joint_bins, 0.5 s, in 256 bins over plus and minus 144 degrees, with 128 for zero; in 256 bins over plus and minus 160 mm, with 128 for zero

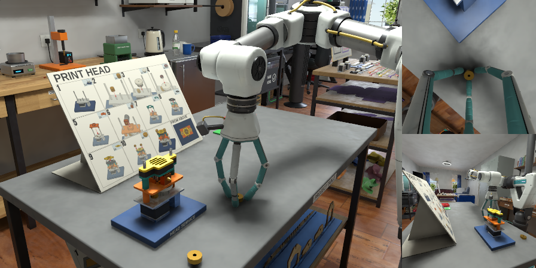R joints 107 15 -102 111 -83 79 -25, 373 69 12, 0 -1 -100, 47 -88 1, 32, tips 0 -22 199, 20 11 199, -19 11 199. Torso joints 278. Base. Camera -46 624 415, 65 -68 -34, -72 -69 0

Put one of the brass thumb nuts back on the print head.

128 128 128 128 128 128 128 11 128 132 128 125 126 128 132 125 128 128 128 128 128
